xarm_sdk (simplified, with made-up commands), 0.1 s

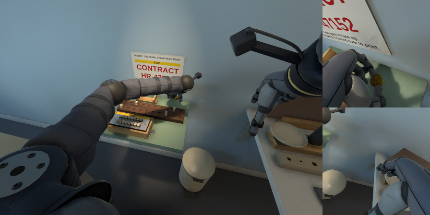R 424 -38 1128, 0 0 -100, 100 0 0, 96, tips 15 -12 123, 21 106 124, 4 106 125, -13 107 122, -28 104 102. L 691 283 847, 19 -8 -98, -38 -92 0, 10, tips 17 -29 107, 18 -64 108, 7 -44 63, -10 -42 56, -22 -41 51. Camera 121 43 1353, 62 38 -69, 52 -85 0
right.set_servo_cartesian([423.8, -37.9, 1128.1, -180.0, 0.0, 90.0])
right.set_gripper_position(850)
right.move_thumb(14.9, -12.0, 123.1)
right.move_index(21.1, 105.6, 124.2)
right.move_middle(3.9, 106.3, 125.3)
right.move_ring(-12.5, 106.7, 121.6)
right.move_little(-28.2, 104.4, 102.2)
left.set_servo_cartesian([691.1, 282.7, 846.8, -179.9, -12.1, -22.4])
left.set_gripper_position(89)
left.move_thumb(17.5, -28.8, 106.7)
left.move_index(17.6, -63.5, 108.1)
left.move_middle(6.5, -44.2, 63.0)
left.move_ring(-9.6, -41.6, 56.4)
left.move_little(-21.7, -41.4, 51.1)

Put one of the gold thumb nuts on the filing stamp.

right.set_servo_cartesian([423.8, -37.9, 1128.2, -180.0, 0.0, 90.0])
left.set_servo_cartesian([677.8, 284.9, 872.5, -180.4, -11.8, -25.3])
left.set_gripper_position(0)
left.move_thumb(17.3, -34.0, 104.2)
left.move_index(18.7, -56.2, 104.7)
left.move_middle(6.6, -44.5, 62.9)
left.move_ring(-10.6, -43.6, 55.4)
left.move_little(-21.4, -41.5, 50.8)
